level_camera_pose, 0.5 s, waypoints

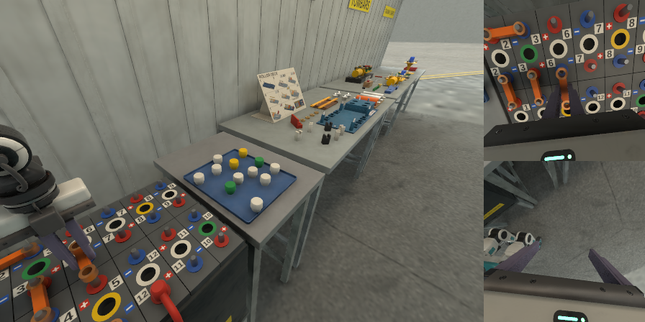R 492 257 210, 0 100 0, 99 0 13, 128. L -335 391 233, 0 100 0, 68 0 73, 17. Base. Camera 465, 0 54 84, 100 0 0
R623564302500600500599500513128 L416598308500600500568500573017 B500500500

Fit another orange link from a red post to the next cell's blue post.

L416604308500600500568500573000
